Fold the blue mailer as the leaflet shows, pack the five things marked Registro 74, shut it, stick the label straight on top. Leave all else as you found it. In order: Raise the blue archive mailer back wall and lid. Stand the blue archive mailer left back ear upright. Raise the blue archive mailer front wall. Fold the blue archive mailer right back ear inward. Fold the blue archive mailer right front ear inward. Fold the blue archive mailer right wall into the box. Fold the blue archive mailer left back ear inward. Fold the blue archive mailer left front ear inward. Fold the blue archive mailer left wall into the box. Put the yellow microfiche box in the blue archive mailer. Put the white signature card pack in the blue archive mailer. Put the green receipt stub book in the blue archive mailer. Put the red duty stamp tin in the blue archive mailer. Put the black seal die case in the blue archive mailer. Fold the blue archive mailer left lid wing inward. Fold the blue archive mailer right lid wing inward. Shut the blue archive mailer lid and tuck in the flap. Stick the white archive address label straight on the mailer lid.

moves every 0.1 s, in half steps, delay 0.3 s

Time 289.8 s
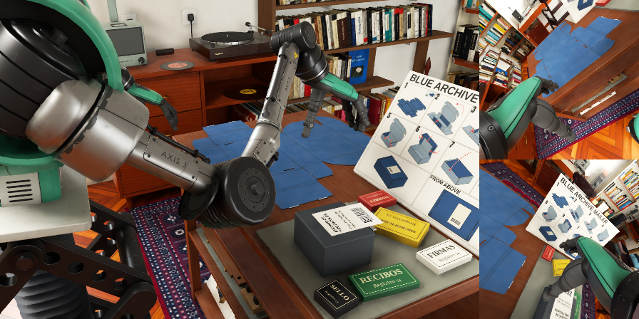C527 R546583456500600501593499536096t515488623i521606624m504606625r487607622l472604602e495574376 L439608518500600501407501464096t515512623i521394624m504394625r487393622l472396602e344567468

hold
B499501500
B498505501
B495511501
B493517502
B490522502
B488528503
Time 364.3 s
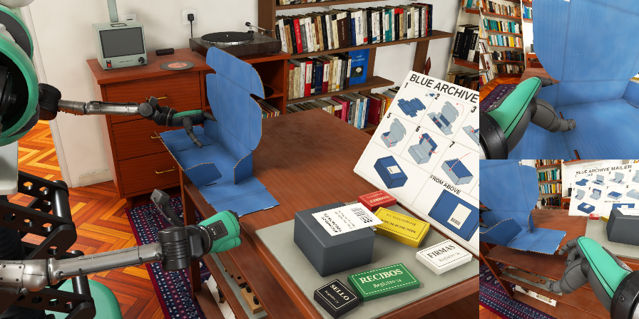C527 R484639442488570570588474541043t515507624i515587626m506543574r490540566l479539560e392600369 L475631554560560447420540455072t524494625i522405625m504408625r488412621l472410609e343605569

R485500537500500500500
R494462528
R501430520494502501500
R502414521488502499500
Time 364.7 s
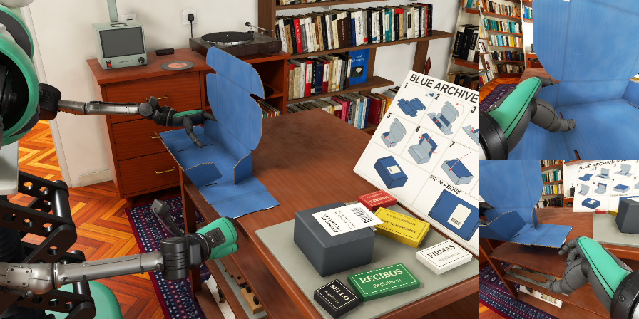C527 R482645448487568572587474541043t515507624i515587626m506543574r490540566l479539560e391604374 L475631554560560447420540455072t524494625i522405625m504408625r488412621l472410609e343605568

R498414532481504498500
R494420546477504494500
R489428559473506491500
R485438568471506487500i501501499
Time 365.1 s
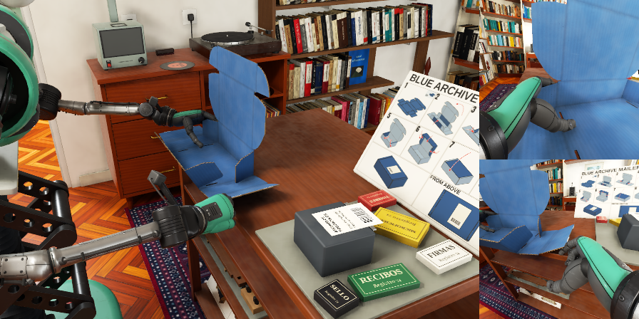C527 R481632452488572568588476541043t515507624i515586626m506543574r490540566l479539560e393599369 L475631554560560447420540455073t524494625i522404625m504408625r488412621l472410609e343605568

R481450570471508483500
R478464567471510478500
R472480561473514478500
R470494553476518478500
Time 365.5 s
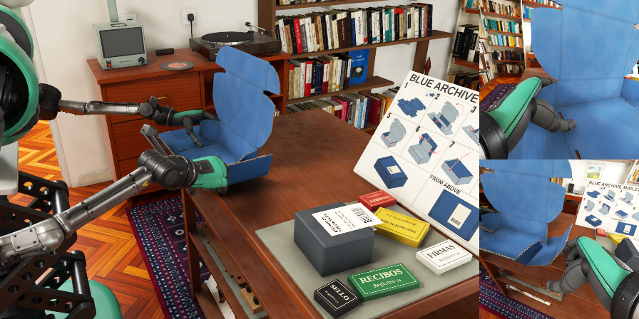C527 R479618463496584554588477542042t515507624i515586625m506543574r490540566l479539560e401592364 L475631554560560447420540454073t524494625i521403624m504408625r488412621l472410609e343605568

R471504546480522478500i501500501
R472510538487526478500
R473514531489528479500
R472518529490528480500
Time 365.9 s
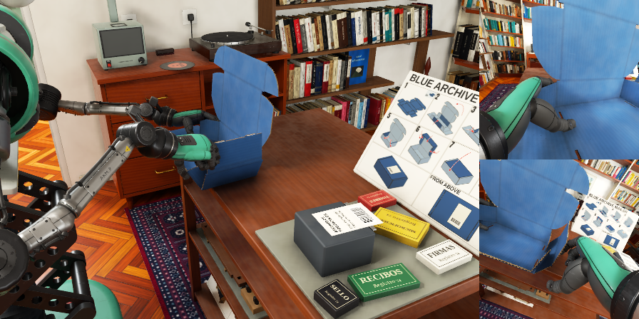C527 R474614473515591538588470536044t515507624i515588625m506543574r490540566l479539560e404601374 L475631554560560447420540454073t524494625i521404625m504408625r488412621l472410609e343605568

R474518529491530482500i501497500
R480518528493534486500
R490514529496534488500i501496500
R506508535499520489500
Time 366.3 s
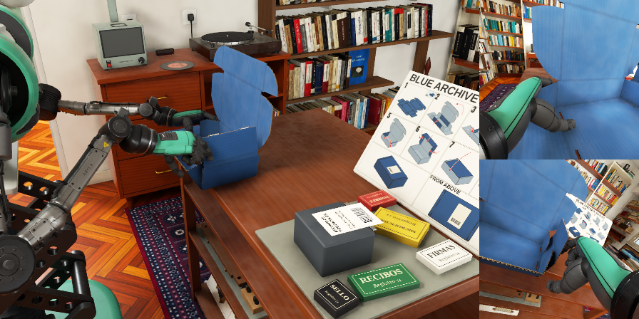C527 R470616479536589527589458521044t515507624i515589625m506543574r490540566l479539560e397612386 L475631554560560448420540454073t524494625i521404625m504408625r488412621l472410609e343605568

R522504536502506490500i500496501
R537498533502492490500
R538496528503486492500 L500516496
R524496517500488496500t501501500i501500500
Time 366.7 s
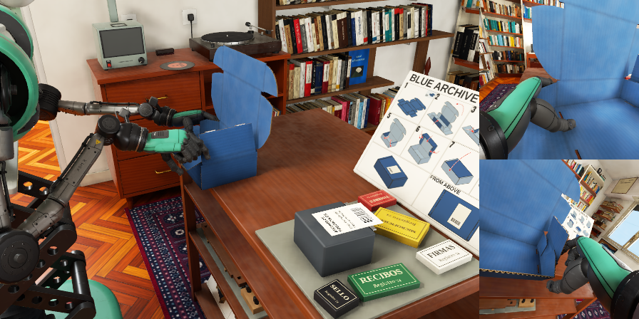C527 R469617484548586518587450505043t515507624i516586625m506543574r490540566l479539560e391618400 L475631554560560447420540454072t524493625i521404625m504408625r488412621l472410609e343605568

hold
Ri501502499
hold
Ri500502500
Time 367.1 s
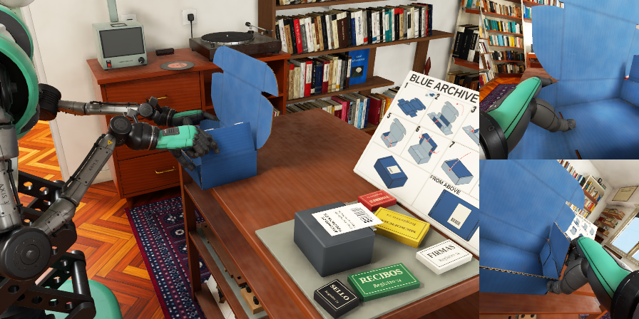C527 R475616489551583522584446510043t514506624i515584626m506543574r490540566l479539560e396618402 L475631554560560448421540454072t524493625i521404625m504408625r488412621l472410609e343605568

R504504503505502497500t502502500 L500514496504500498500
R502506504511506495500i500501500 L497514495506500495500
R503508505513508491500 L499512494507500492500e502478526
R501508506515508490500 L499512494508500489500e505464538
R503508505515506490500t502501501 L498512496e506472530
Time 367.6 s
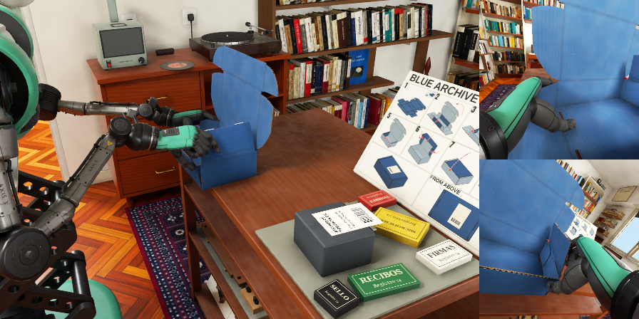C527 R475616489552582524583445508044t515506624i515587625m506543574r490540566l479539560e395618402 L475631554561560448421541454072t524494625i521404625m504408625r488412621l472410609e343605568

R503508505516506492500 Le504488512
R503508505513506494500t503501501 L501514497
hold
hold
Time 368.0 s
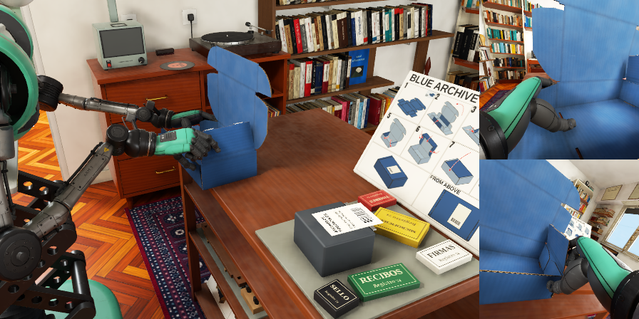C527 R475616490558576529580439498044t515507624i515587625m506543574r490540566l479539560e391619402 L474631553564558449423546455071t525493625i521405625m504408625r488412621l472410609e343599574

Rt502502500
hold
R499504507
R493506521498496505500t502501499 L501516497
R488508535496498511500
R487510540490506516500e509512558
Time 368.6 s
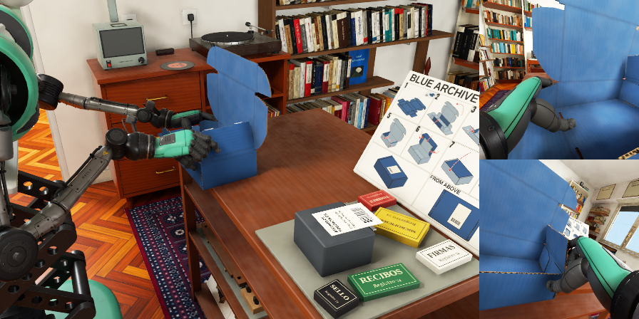C527 R475617490560573531578438494043t515507625i515587625m506543574r490540566l479539560e389619402 L474631553564558449423546455071t525492625i521405625m504408625r488412621l472410609e343599575

R488512539481514521500t499499500e525510572
R493512535476518523500i500497501e550506573 L503516496
R498512528473518527500m500501501e564498571
R501514524474516529500t499500500i502494501e563494569
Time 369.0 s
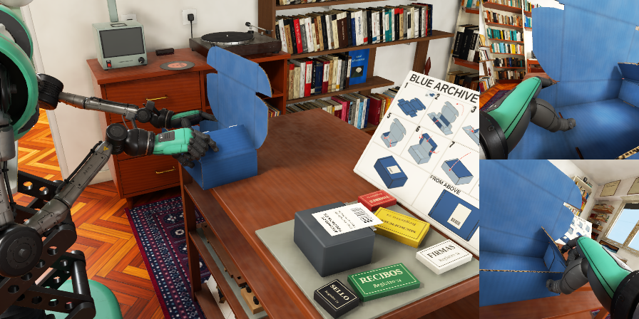C527 R473618495556578529582443495043t517508624i515589625m506543574r490540566l479539560e389620408 L474631553564558449423546455071t525492625i520405625m504408625r488412621l472410609e343599575

R502514521476512532500i502493501e554490569
R501514520478506536500e539488565
R504512516478500538500i502493500m500499499
R504512512480494537500t500503500i501497500
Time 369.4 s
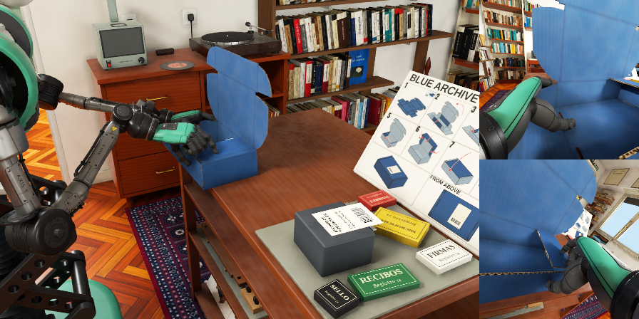C527 R472620500545589509589456492045t516507624i513590625m506544575r490540566l479539560e400620422 L474631553564557449423546455071t525492625i520405625m504408625r488412621l472410609e343599575

R503514505479490535500m500499498r500500498l500500498
R502514499478486533500m500500497
R503514496479482530500t500498500i499500500m500500501r499500500l501500500e538486513
R502514495479480530500r500500501l500500501e547484501
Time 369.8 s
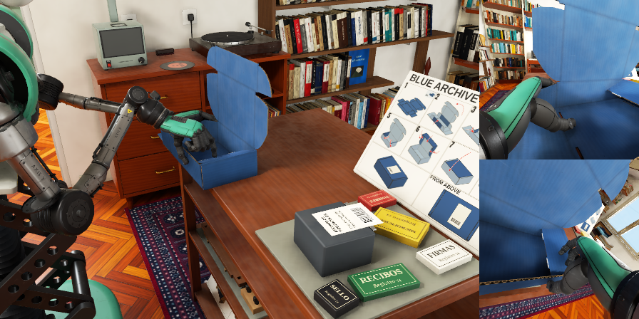C527 R471622503523597495597477496043t515507624i515586625m506544574r490540566l479539560e406618434 L474631553564557449423546455071t525492625i521405625m504408625r488412621l472410609e343599575

R503512492481482525500m500500502
R502506495488488517500
hold
hold
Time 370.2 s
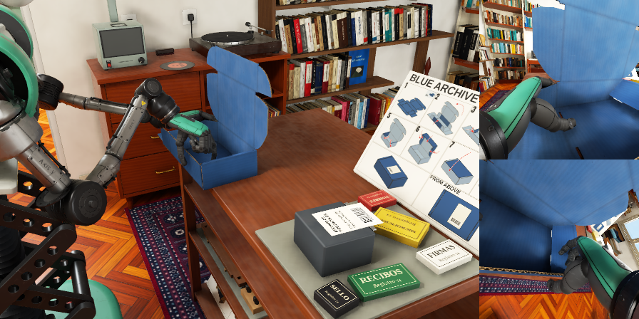C527 R470625502504598482599497510042t515508624i515587625m506543574r490540565l479539559e413615437 L474631553564557449423546455071t525492625i521405625m504408625r488412621l472410609e343599575

hold
R503508496490490498500
R503514492481478498500
R504518491476472496500 L503518496
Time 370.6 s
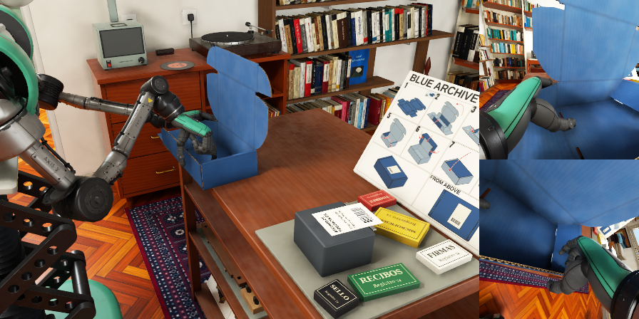C527 R470625501499597477599505515043t515507624i515587625m506543574r490540566l478539559e415614438 L474631553564557449423546455071t525492625i521405625m504408625r488412621l472410609e343599575

R504518491476472496500
R504516491477472498500
R504516489475472499500
R503520492473476495500
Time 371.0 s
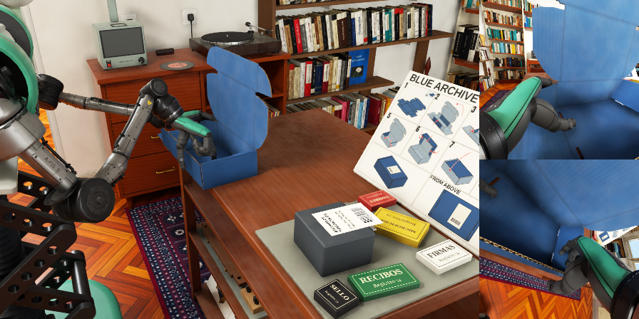C527 R470627500504594467596505527043t515507624i515586625m506543574r490540566l478539559e417614436 L474631553564557449423546455071t525492625i521405625m504408625r488412621l472410609e343599575

R501524493471482490500i501500500
R500526496469488487500
R502526495469494487500i501500500
R504516491477498489500
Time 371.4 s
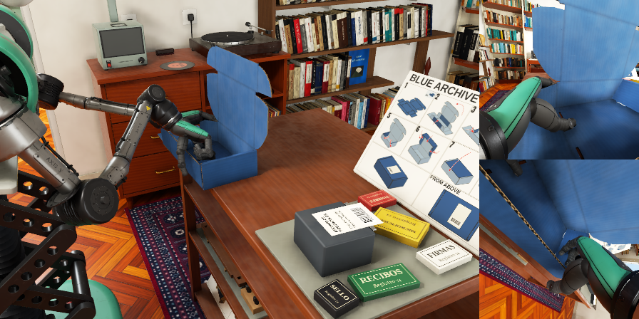C527 R471629498514587452590509543043t515507624i515586625m506543574r490540566l478539559e420613433 L474631553564557449423546455071t525492625i521405625m504408625r488412621l472410609e344598575

R509506482486500494500
R516500474492500497500t501500500i499500500
R516494474495500498500
R514492475
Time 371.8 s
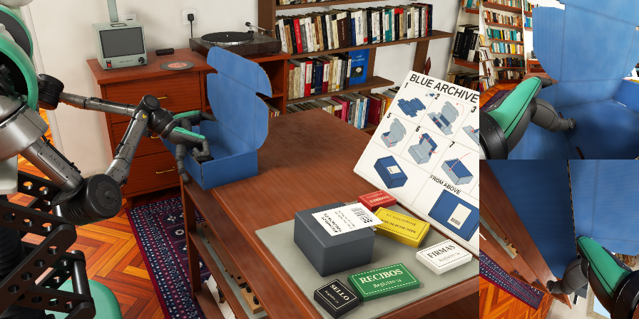C527 R471633497526574438588509547043t515507624i516587625m506543574r490540566l478539559e422612433 L474631553564557449423546455071t526492625i521405625m504408625r488412621l472410609e344599575

R514492475t500500501i498497501
R511498481498504501500i497496501 L497514504
R507506487t499500500i497495500
hold
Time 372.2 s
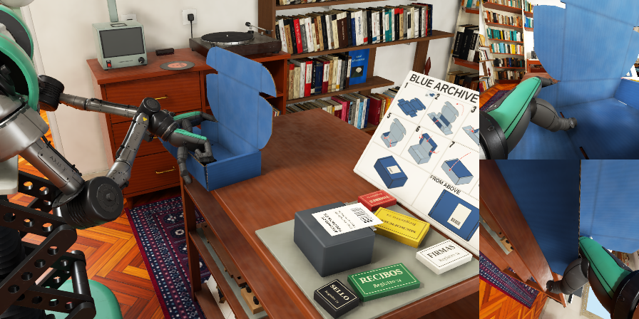C527 R473632492528571435587509548045t516507624i517590625m506543574r490540566l478539559e423612430 L475631553565557449424547455071t528492625i521405625m504408625r488412621l472410609e344599574

Ri497494500
Ri498493500
hold
Ri498492500
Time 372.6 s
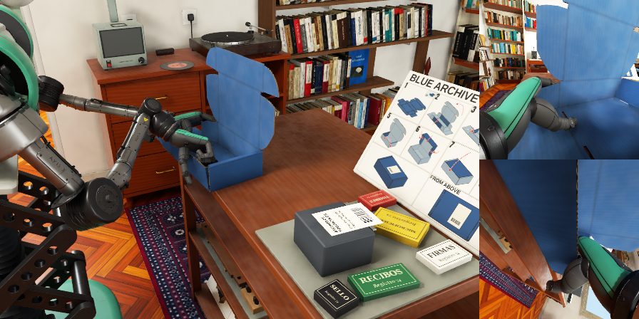C527 R474632491528570435587510548045t515507624i516590625m506543574r490540566l478539559e423612429 L475632553565557449424547455070t529492625i521406625m504408625r488412621l472410609e344600574

Ri498491500
R504504496501502502500
R504506500501498502500i499491500 L499514503
R506508504501496502500t501500500 L499516503
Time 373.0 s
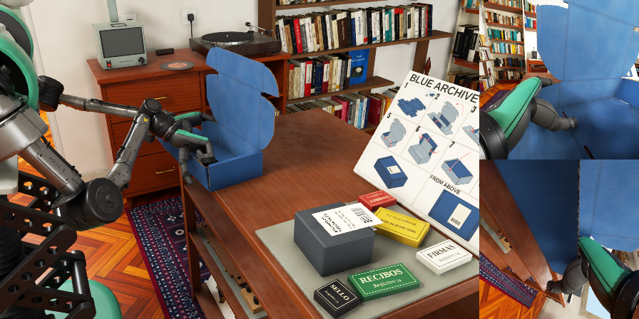C527 R474632491528570435587510548045t515507624i515590625m506543574r490540566l478539559e423612429 L475632553565557449424547455070t529492625i521406625m504408625r488412621l472410609e344600574

R508512503501496502500i500494500
R509510500 L497518504
R508504494i500500501 L498518505
R509498487i501502501 L497516508
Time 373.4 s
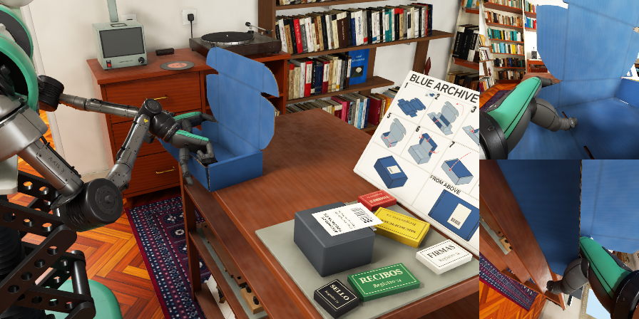C527 R474632491530571436586510551041t515507624i514583625m506543574r490540566l478539559e423612428 L475632553565557449424547455070t529492625i521406625m504408625r488412621l472410609e344599574

R512496483i500504501 L496516509
R511494481i500504500e511496486
R509492482497502499500 L496514506
R510490484i499502499 L495514507
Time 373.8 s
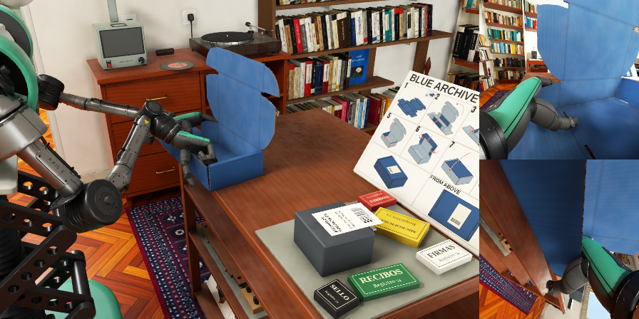C527 R475633491531571437585510552041t516507624i515581626m506543574r490540566l478539560e423612427 L475632553565557449424547455069t530491625i521406625m504408625r488412621l472410609e344599575

R510490484t499500500 L496514509
R508494485i497501499 L495514507
R504502491 L495512507
R504506496i497501500
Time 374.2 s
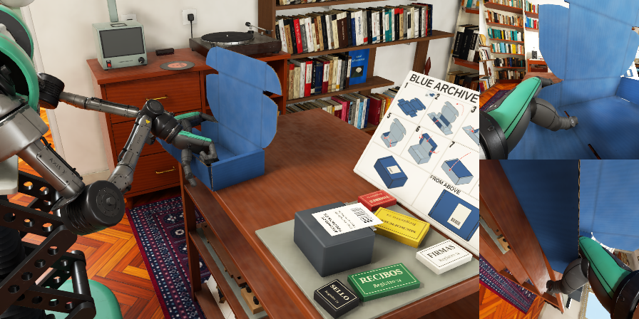C527 R477631489531570436584510553043t516507624i517586626m506544574r490540566l478539559e425611425 L474632554565557449424546455069t531491625i521406625m504408625r488412621l472410609e344598576

R503506496
Ri498501500 Lt484507500i500502501m500502500l500498499
Rm500499501 Lm500501500r500495500
Ri499501500 Li500502500m500502500r499500500l500502500
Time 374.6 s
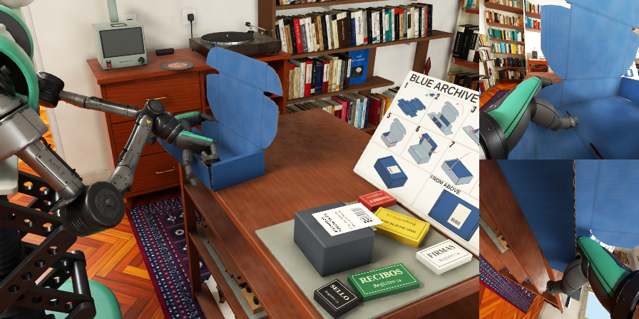C527 R477631487531570436585510552043t515507624i515586625m506544574r490540566l478539560e425611424 L474632554565557449424547455068t531490625i521406625m504408625r488412621l472410609e343597576

Lt484506500l500503501
Lr500501500
R503500492 L499514503
R504498489i499502500 Lr501500500
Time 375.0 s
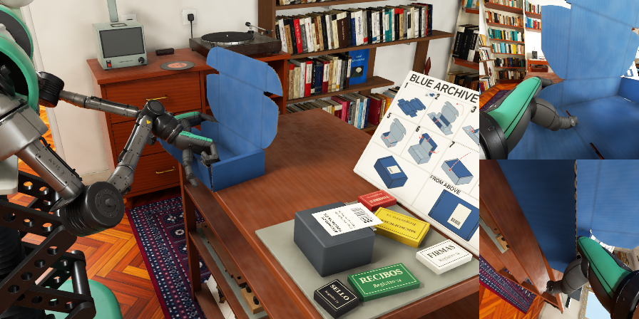C527 R477631487531570436585510552043t515507624i514586625m506544574r490540566l478539560e425611424 L474632555565557449424547455067t531490625i521407626m504409625r488409622l472409608e343597576

R505496488
R507496487 L499514503
R505500488
R504506491 Lt484506500i500501500m500502500l500502500
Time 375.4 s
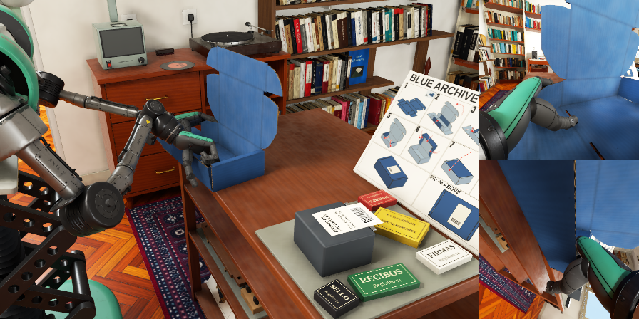C527 R477631487531570436585510552044t515507624i515586625m506544574r490540566l478539559e425611424 L474632554565557449424547455066t531490625i521408625m504410625r488411622l472412609e344597576

L498514505
hold
Rm500498501 L498514505
hold
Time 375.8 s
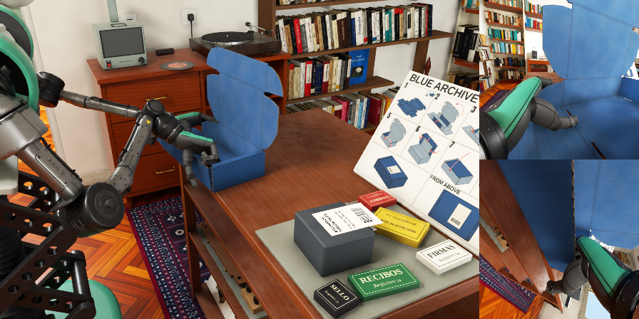C527 R478631486531570436584510553044t515507624i516587625m506544575r490540566l478539560e425611423 L474632554565557449424546455065t531489625i521408625m504411625r488411621l472413609e344597576

Ri497502500
R504506494
R504510494
R504514494m500498500
R503518492
R503518492
Ri499503500
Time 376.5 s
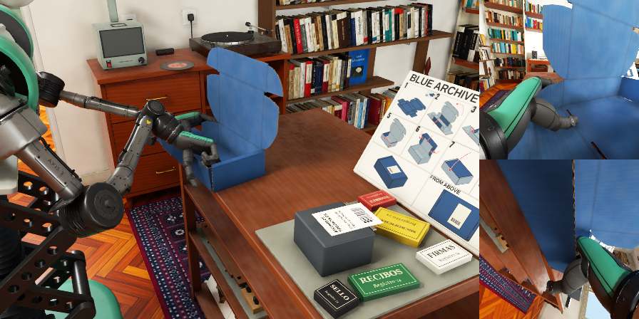C527 R478631486531571436584510553043t515507624i515586626m506544575r490540566l478539560e425611423 L474632554565557449424547455064t531489625i521408625m504411625r488411621l472414609e344597576

hold
Rm500498502
hold
hold
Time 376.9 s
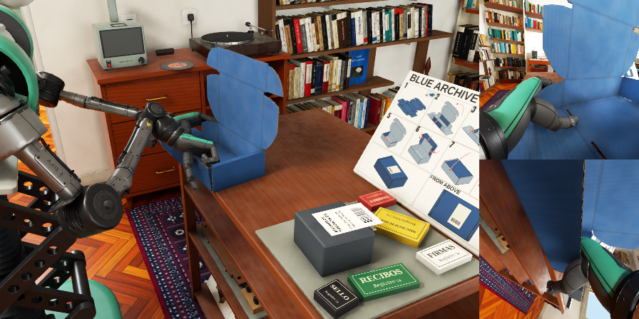C527 R478633487531571437585510553044t515507624i514587626m506544574r490540566l478539560e425612423 L474632554565557449424547455064t532489625i521408625m504411625r488411621l472414609e344597576

R503502492 L498514505
R503496492i500501499m501498503 L498516505
R504494489
R505494488 L496516506
R506496486m500499502
R506498486i497501500
Lt482509500m500496500r500496500l500495499
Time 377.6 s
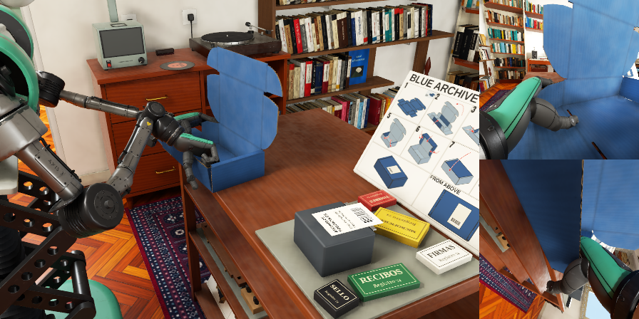C527 R478632486531570436585511552044t515507624i516587625m507543575r490540566l478539559e425612423 L474633554565557449424546455064t532489624i521408625m504411625r488411621l472414609e344597577

Ri496500500 L497514504l500492498
R505500493
Rm499499501
hold
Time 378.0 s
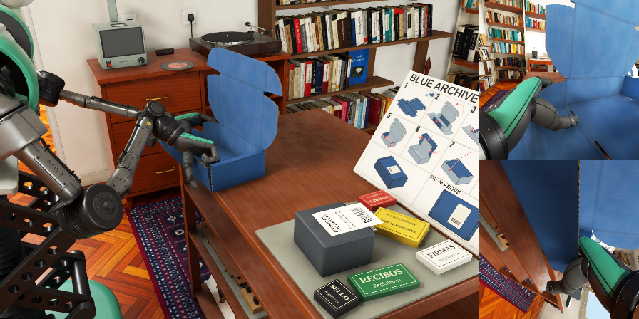C527 R478631485531570436584511552044t515507624i517587625m507543575r490540566l478539560e425612422 L474633555565557449424546455064t533489624i521409625m504411625r488411622l472413609e344597577

Ri495500500m500499500
R504500496
R504502498500502500500
R502504499500500500500
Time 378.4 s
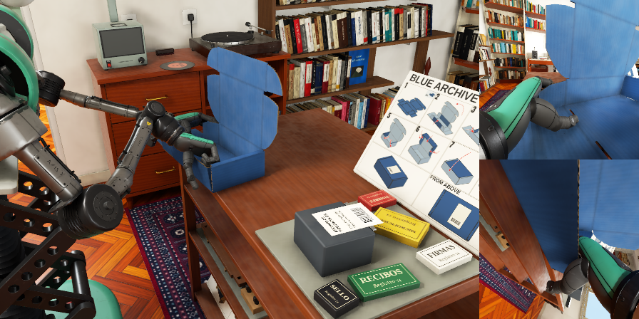C527 R478631485531570436584511553044t515507624i516587625m506543575r490540566l478539560e425611422 L474633555565557449424547455066t533489624i521409625m504408625r488407621l472406607e344596577

R503496505508500503500m500500499
R503484519523502506500
R503472523535504507500
R501470515539502507500i501500500 Lt483505500i500502500m500506500l500508502
R502470504541502506500i502500500 Ll500509502
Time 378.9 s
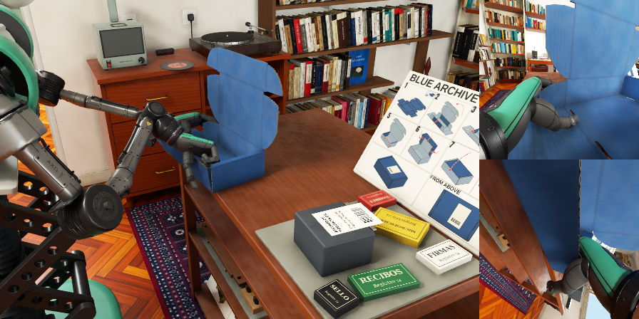C527 R478632485531572437584511554043t515507624i513586625m506543575r490540566l478539560e425612422 L474633555565557449424547455066t533489624i521409625m504408625r488407621l472406607e344596577

R503472496541502506500i503500500
R503472496542502504500i502500500
R504472494540504500500
R503470492539506498500
